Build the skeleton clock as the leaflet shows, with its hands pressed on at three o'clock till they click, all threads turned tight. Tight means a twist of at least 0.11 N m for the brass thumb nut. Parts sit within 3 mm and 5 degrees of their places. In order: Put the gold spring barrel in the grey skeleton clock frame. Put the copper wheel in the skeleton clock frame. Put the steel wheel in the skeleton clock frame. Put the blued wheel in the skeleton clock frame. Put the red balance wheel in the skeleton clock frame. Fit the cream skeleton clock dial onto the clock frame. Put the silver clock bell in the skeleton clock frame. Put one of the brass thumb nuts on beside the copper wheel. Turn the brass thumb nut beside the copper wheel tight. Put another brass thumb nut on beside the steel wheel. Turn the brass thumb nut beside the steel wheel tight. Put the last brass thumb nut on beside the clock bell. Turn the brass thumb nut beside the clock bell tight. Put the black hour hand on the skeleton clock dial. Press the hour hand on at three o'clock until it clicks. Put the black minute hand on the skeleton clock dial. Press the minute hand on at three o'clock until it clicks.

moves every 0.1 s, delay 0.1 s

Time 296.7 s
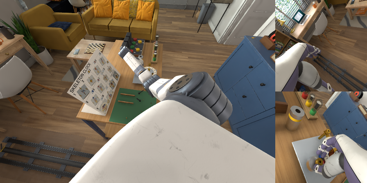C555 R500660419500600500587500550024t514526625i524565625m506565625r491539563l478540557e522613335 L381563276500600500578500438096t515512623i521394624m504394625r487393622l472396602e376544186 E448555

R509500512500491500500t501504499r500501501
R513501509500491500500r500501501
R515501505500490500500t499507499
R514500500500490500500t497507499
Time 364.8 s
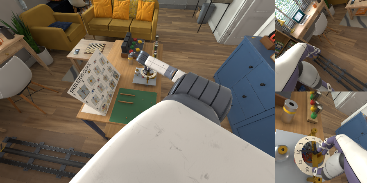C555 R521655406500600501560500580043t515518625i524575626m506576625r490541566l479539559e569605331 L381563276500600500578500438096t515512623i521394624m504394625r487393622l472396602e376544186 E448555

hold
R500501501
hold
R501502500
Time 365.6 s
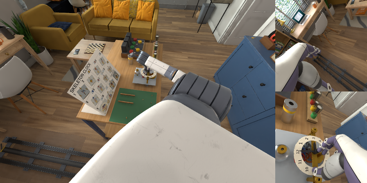C555 R521655407500600501560499580043t515518625i524575625m506576625r490541566l479539559e569606331 L381563276500600500578500438096t515512623i521394624m504394625r487393622l472396602e376544187 E448555

R499512499
R499515498
R499516498i500501501
R500515499
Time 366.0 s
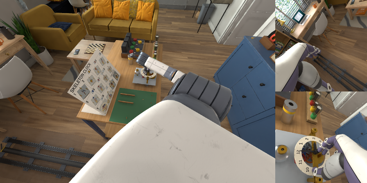C555 R521656407500600503560498580043t515518625i524575625m506576625r490541566l479539559e569606331 L381563276500600500578500438096t515512623i521394624m504394625r487393622l472396602e376545187 E448555

R501515500
hold
R501515500
Ri501503501
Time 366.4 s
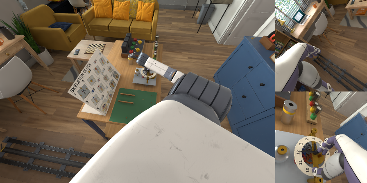C555 R521656408500600504560497580042t515518625i523574625m506576625r490541566l479539559e569606331 L381563276500600500578500438096t515512623i521394624m504394625r487393622l472396602e376545188 E448555

R500515497i501504502
R498515496
R498515496i501505502
R498516496
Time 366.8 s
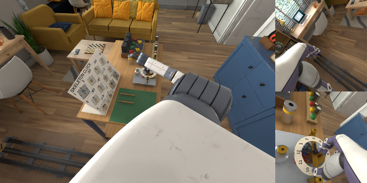C555 R521656408500600504561497580043t515518625i523575625m506576625r490541566l479539559e569606331 L381563276500600500578500438096t515512623i521394624m504394625r487393622l472396602e376545188 E448555

hold
R500516498
R501516500
Ri501501501
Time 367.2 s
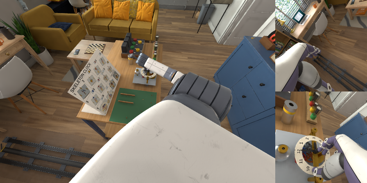C555 R521656407500600504561496580044t515518625i524577626m506576625r490541566l479539559e569607331 L381563276500600500578500438096t515512623i521394624m504394625r487393622l472396602e376545188 E448555

hold
Ri501501500
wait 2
R500512499
R500508498
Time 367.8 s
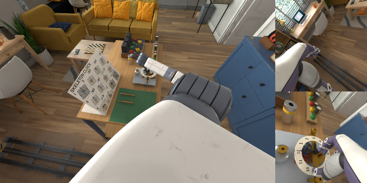C555 R521656407500600504561496580043t515518625i524575625m506576625r490541566l479539559e569607331 L381563276500600500578500438096t515512623i521394624m504394625r487393622l472396602e376545188 E448555

R500504499
R500501499e501497503
R500499500e501496504
R500498500i500500501
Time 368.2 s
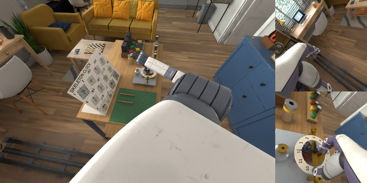C555 R521655406500600501560499580044t515518625i524577626m506576625r490541566l479539559e569606330 L381563276500600500578500438096t515512623i521394624m504394625r487393622l472396602e376544186 E448555

Ri500499501
Ri500499500
Ri499499499
R500500500
hold
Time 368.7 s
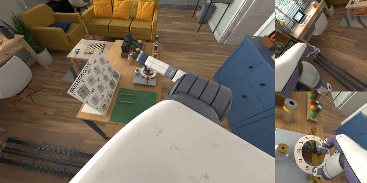C555 R521655406500600500560500580043t515518625i524576626m506576625r490541566l479539559e569605331 L381562276500600500578500438096t515512623i521394624m504394625r487393622l472396602e376544186 E448555

R501500504t500512500i500489500m500489500
R504500511t500505499i500498500m500498500r500500499
R506501516t500504500i500496500m500497500r500499500
R507501518t500501500i500498500m500499500
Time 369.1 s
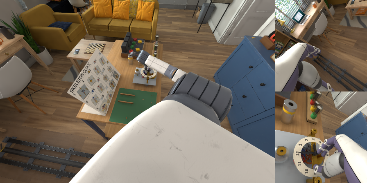C555 R522655408500600500560500580031t515525624i524571626m506571625r490540566l479539559e569605332 L381563276500600500578500438096t515512623i521394624m504394625r487393622l472396602e376544186 E448555

R505503515t500506499i500495499m500495499r500500499l500500499
R502507508t500505500i500495500m500495500r500501500l500500501
R500509502t500502500i500498500m500499500l500500501
R500507499t500505499i500497500m500498500r500500498l500500499
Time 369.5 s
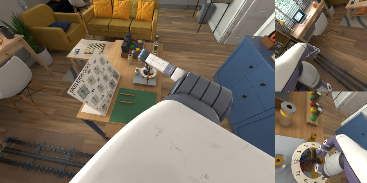C555 R524657413500600500560500580022t516529624i524566625m506566625r490540566l479539560e567604333 L381563276500600500578500438096t515512623i521394624m504394625r487393622l472396602e376544186 E448555

Rt500501500i500499500r499500500l500500499
R500502500t500505499i500497499m500497499r500500499l500500498
Rt499498500i501500500m500499500r500500501l500500501
Ri500501500
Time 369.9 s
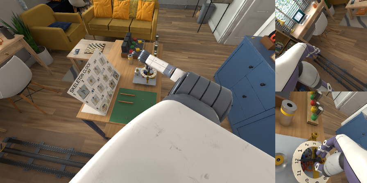C555 R524658413500600500560500580017t516532624i524563625m506564625r490540565l478539558e567605333 L381563276500600500578500438096t515512623i521394624m504394625r487393622l472396602e376544186 E448555

hold
Rt500503500i500496500m500496500
hold
Ri500495500m500496500
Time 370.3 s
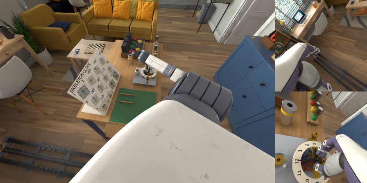C555 R524658413500600500560500580016t515531624i524562625m506562625r490540566l478539560e567605333 L381563276500600500578500438096t515512623i521394624m504394625r487393622l472396602e376544186 E448555

Rt500503500i500495500m500496500
Ri500495500m500496500
Rt500503500i500495500m500495500
Rt500499500i499499500m500499500
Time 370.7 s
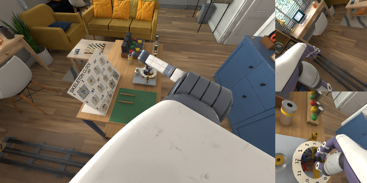C555 R524658413500600500560500580009t515534624i524557626m506558625r490540566l478539560e567605333 L381563276500600500578500438096t515512623i521394624m504394625r487393622l472396602e376544186 E448555

Rt500503499i499499499m500499499r500500499l501500499
R500500499r500500497l501500497
R500499499t500505499i500497499m500498499
R500498500r500500497
R500497500t500503499m500497499r500501498l500501498
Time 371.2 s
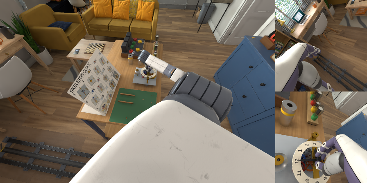C555 R524658413500600500560500580007t515535624i524557625m506558625r490540563l479539557e567605333 L381563276500600500578500438096t515512623i521394624m504394625r487393622l472396602e376544186 E448555

R500496500
Ri499497499r500501499
hold
hold
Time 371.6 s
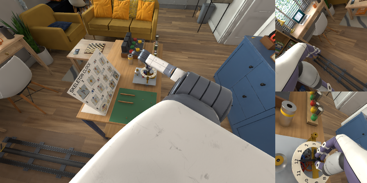C555 R524657413500600500560500580006t515535624i524556625m507557625r490541561l479540555e567605333 L381563276500600500578500438096t515512623i521394624m504394625r487393622l472396602e376544186 E448555

R500501500
R500503500
hold
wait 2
R500502500i500498500m500499500
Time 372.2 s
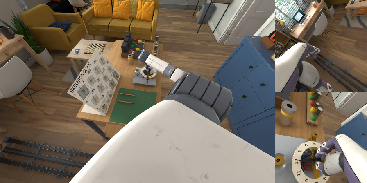C555 R524657413500600500560500580006t515535624i524556625m506557625r490541561l479540555e567605333 L381563276500600500578500438096t515512623i521394624m504394625r487393622l472396602e376544186 E448555

Rt500501500i500499500
Rt500499500i500501500m500501500
Rt500497500i500504500m500503500
Rt500495500i500506500m500506500
Rt500483500i501519499m500519500r500500502l500500502
Rt500487501i500517500m500516500l500499502
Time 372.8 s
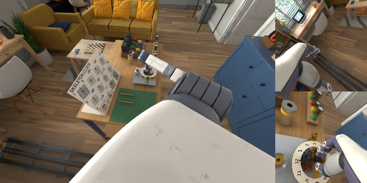C555 R524658413500600500560500580016t515531624i524561625m507562625r490541561l479540555e567605333 L381563276500600500578500438096t515512623i521394624m504394625r487393622l472396602e376544186 E448555

Ri499511500m500510500l500499503
Rt500497500r500500502l500500502
Rl500500502
R500500500
Rr500499501
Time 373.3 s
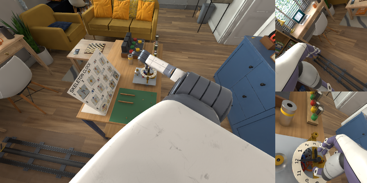C555 R524658413500600500560500580042t515519624i524575625m507575625r490541564l478539559e567605333 L381563276500600500578500438096t515512623i521394624m504394625r487393622l472396602e376544186 E448555

hold
Rr500499501
R500498500
R500493500
R500489499
R498491493
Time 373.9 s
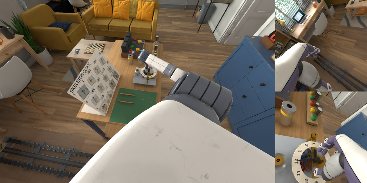C555 R524656413500600500560500580042t515518624i524575625m507575625r491540566l478539559e567605333 L381563276500600500578500438096t515512623i521394624m504394625r487393622l472396602e376544186 E448555

R496496487
R494499483
R494500483
R496500489
